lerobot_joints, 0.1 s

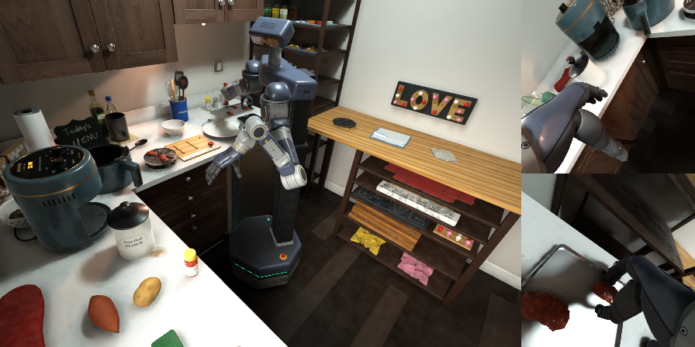R joints 73 66 68 35 -90 -57 57, -14 -815 19, -1 0 -100, -87 -48 1, 46, tips 15 17 124, 24 77 126, 6 77 126, -10 40 66, -21 39 59. L joints 97 47 -46 121 65 -105 -6, 332 413 210, 0 0 -100, -100 0 0, 96, tips 15 12 123, 21 -106 124, 4 -106 125, -13 -107 122, -28 -104 102. Torso joints 679. Base. Camera 439 1274 818, -23 -79 -56, -97 25 5
{"right_j1.pos": 73.4, "right_j2.pos": 65.7, "right_j3.pos": 68.2, "right_j4.pos": 34.6, "right_j5.pos": -89.7, "right_j6.pos": -57.4, "right_j7.pos": 56.8, "right_grip.pos": 48, "right_thumb_x.pos": 15.0, "right_thumb_y.pos": 16.6, "right_thumb_z.pos": 124.4, "right_index_x.pos": 23.6, "right_index_y.pos": 77.2, "right_index_z.pos": 125.9, "right_middle_x.pos": 5.9, "right_middle_y.pos": 77.5, "right_middle_z.pos": 125.6, "right_ring_x.pos": -9.5, "right_ring_y.pos": 39.8, "right_ring_z.pos": 66.0, "right_little_x.pos": -21.3, "right_little_y.pos": 38.7, "right_little_z.pos": 59.4, "left_j1.pos": 96.9, "left_j2.pos": 47.1, "left_j3.pos": -45.9, "left_j4.pos": 121.3, "left_j5.pos": 64.6, "left_j6.pos": -105.4, "left_j7.pos": -5.8, "left_grip.pos": 100, "left_thumb_x.pos": 15.0, "left_thumb_y.pos": 12.0, "left_thumb_z.pos": 123.1, "left_index_x.pos": 21.1, "left_index_y.pos": -105.7, "left_index_z.pos": 124.2, "left_middle_x.pos": 4.0, "left_middle_y.pos": -106.2, "left_middle_z.pos": 125.3, "left_ring_x.pos": -12.5, "left_ring_y.pos": -106.9, "left_ring_z.pos": 121.6, "left_little_x.pos": -28.1, "left_little_y.pos": -104.4, "left_little_z.pos": 102.2, "t1.pos": 678.9, "forward.pos": 0.0, "left.pos": 0.0, "turn_left.pos": 0.0}

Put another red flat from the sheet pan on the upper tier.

{"right_j1.pos": 73.5, "right_j2.pos": 65.6, "right_j3.pos": 68.1, "right_j4.pos": 34.4, "right_j5.pos": -89.8, "right_j6.pos": -57.4, "right_j7.pos": 57.0, "right_grip.pos": 38, "right_thumb_x.pos": 15.0, "right_thumb_y.pos": 22.1, "right_thumb_z.pos": 124.4, "right_index_x.pos": 23.6, "right_index_y.pos": 71.3, "right_index_z.pos": 125.0, "right_middle_x.pos": 5.9, "right_middle_y.pos": 72.5, "right_middle_z.pos": 125.6, "right_ring_x.pos": -9.6, "right_ring_y.pos": 39.8, "right_ring_z.pos": 66.0, "right_little_x.pos": -21.1, "right_little_y.pos": 38.7, "right_little_z.pos": 59.5, "left_j1.pos": 96.8, "left_j2.pos": 47.2, "left_j3.pos": -45.9, "left_j4.pos": 121.3, "left_j5.pos": 64.7, "left_j6.pos": -105.5, "left_j7.pos": -5.7, "left_grip.pos": 100, "left_thumb_x.pos": 15.0, "left_thumb_y.pos": 12.0, "left_thumb_z.pos": 123.1, "left_index_x.pos": 21.1, "left_index_y.pos": -105.7, "left_index_z.pos": 124.2, "left_middle_x.pos": 4.0, "left_middle_y.pos": -106.2, "left_middle_z.pos": 125.3, "left_ring_x.pos": -12.5, "left_ring_y.pos": -106.9, "left_ring_z.pos": 121.6, "left_little_x.pos": -28.1, "left_little_y.pos": -104.4, "left_little_z.pos": 102.2, "t1.pos": 678.7, "forward.pos": 0.0, "left.pos": 0.0, "turn_left.pos": 0.0}
